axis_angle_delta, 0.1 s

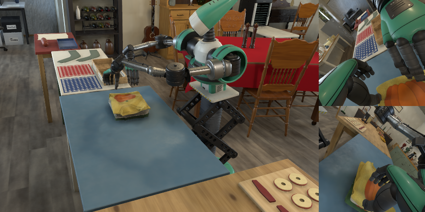R 420 -206 932, 4 24 -97, 10 96 24, 50, tips 15 15 124, 21 79 125, 4 80 125, -12 80 122, -28 82 109. L 558 -197 936, 1 -8 -100, -20 98 -8, 51, tips 15 -14 125, 21 -80 126, 4 -80 126, -13 -80 122, -27 -83 109. Base. Camera 922 1321 1596, -36 -81 -46, -92 38 4

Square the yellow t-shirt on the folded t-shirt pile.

right position: 0.0 0.1 0.0; rotation: -0.99 -0.10 0.13 0.1; gripper: 5.0; thumb: 0.0 0.1 0.0; index: 0.0 0.0 0.0; middle: 0.0 0.0 0.0; ring: 0.0 0.0 0.0; little: 0.0 0.0 0.0
left position: 0.4 3.3 1.5; rotation: -0.93 -0.17 0.32 2.8; gripper: 5.8; thumb: 0.0 0.2 0.0; index: 0.0 -0.3 0.0; middle: 0.0 -0.2 0.0; ring: 0.0 -0.3 0.0; little: 0.0 -0.2 0.0
base: 0.0 0.0 0.0
